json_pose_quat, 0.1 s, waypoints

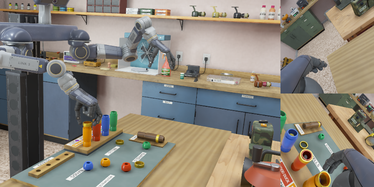R 492 -232 134, 2 0 -100, 87 50 1, 40, tips 15 19 125, 24 74 125, 6 74 125, -10 41 59, -22 40 54. L 560 275 315, -1 0 -100, -99 -17 1, 96, tips 15 12 123, 21 -106 124, 4 -106 125, -13 -107 122, -28 -104 102. Base. Camera 1200 -1142 511, -46 86 -22, 88 48 6
{"right": {"position": [0.492, -0.232, 0.134], "rotation": [0.009, 0.500, 0.866, 0.003], "gripper": 0.040, "thumb": [0.015, 0.019, 0.125], "index": [0.024, 0.074, 0.125], "middle": [0.006, 0.074, 0.125], "ring": [-0.010, 0.041, 0.059], "little": [-0.022, 0.040, 0.054]}, "left": {"position": [0.560, 0.275, 0.315], "rotation": [0.003, 0.765, -0.644, -0.002], "gripper": 0.096, "thumb": [0.015, 0.012, 0.123], "index": [0.021, -0.106, 0.124], "middle": [0.004, -0.106, 0.125], "ring": [-0.013, -0.107, 0.122], "little": [-0.028, -0.104, 0.102]}, "base": [0.000, 0.000, 0.000]}

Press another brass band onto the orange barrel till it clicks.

{"right": {"position": [0.492, -0.232, 0.139], "rotation": [0.001, 0.499, 0.867, 0.003], "middle": [0.006, 0.075, 0.125], "ring": [-0.010, 0.041, 0.065], "little": [-0.021, 0.039, 0.057]}, "left": {"position": [0.559, 0.276, 0.315]}}
